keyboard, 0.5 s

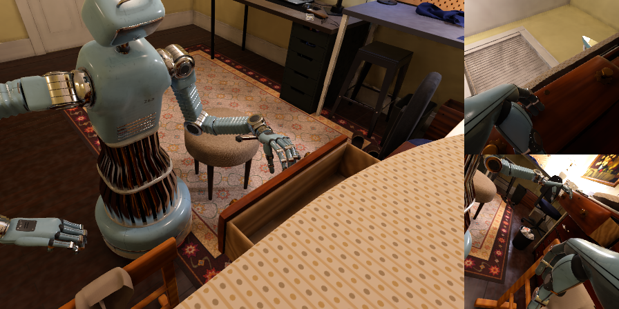R -443 774 476, 0 100 0, 96 0 27, 55, tips 16 53 128, 24 125 128, 7 124 127, -11 125 122, -28 128 106. L 190 664 717, 23 66 -71, -19 75 64, 108, tips 16 -23 126, 25 -155 127, 7 -155 127, -11 -153 123, -28 -156 103. Camera 1393, 3 65 76, 100 -5 0

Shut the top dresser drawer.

R> d1 x1 L> d62 f4 s83 k4 q8 l1 ring -1 -2 0
